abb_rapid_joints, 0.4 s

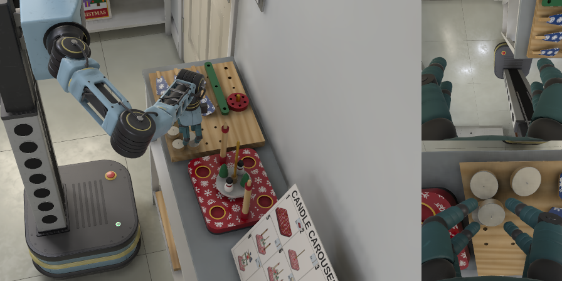R joints 70 67 -92 120 72 -76 -35, 387 -249 67, 0 0 -100, -2 100 0, 34, tips 19 -25 131, 19 25 131, -19 25 131, -19 -25 131. L joints 110 65 -89 116 -73 103 -37, 402 254 320, 0 0 -100, 0 -100 0, 112, tips 19 66 131, 19 -66 131, -19 -66 131, -19 66 131. Torso joints 726. Base. Camera 125 -1450 1475, 17 63 -76, 97 -22 4
T_ROB_R: MoveAbsJ [70.5,66.7,-92.5,120.3,72.5,-76.2,-35.4], vmax, fine, tool0;
T_ROB_R: g_MoveTo 34.0;
T_ROB_R: Set_thumb [18.7,-25.2,131.1];
T_ROB_R: Set_index [18.6,25.0,131.0];
T_ROB_R: Set_middle [-18.6,24.8,130.9];
T_ROB_R: Set_ring [-18.6,-25.0,130.9];
T_ROB_L: MoveAbsJ [110.4,65.3,-89.3,116.4,-73.5,103.3,-36.8], vmax, fine, tool0;
T_ROB_L: g_MoveTo 111.7;
T_ROB_L: Set_thumb [18.6,66.1,131.0];
T_ROB_L: Set_index [18.6,-66.1,131.0];
T_ROB_L: Set_middle [-18.6,-66.1,131.0];
T_ROB_L: Set_ring [-18.6,66.1,131.0];
Set_torso [725.8];
Set_base [0.0,0.0,0.0];

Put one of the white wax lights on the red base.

T_ROB_R: MoveAbsJ [70.0,66.5,-92.7,120.0,71.9,-75.6,-35.3], vmax, fine, tool0;
T_ROB_R: g_MoveTo 27.2;
T_ROB_R: Set_thumb [18.7,-20.2,131.1];
T_ROB_R: Set_index [18.6,20.0,131.0];
T_ROB_R: Set_middle [-18.6,19.8,130.9];
T_ROB_R: Set_ring [-18.6,-20.1,130.9];
Set_base [-0.1,0.0,0.0];
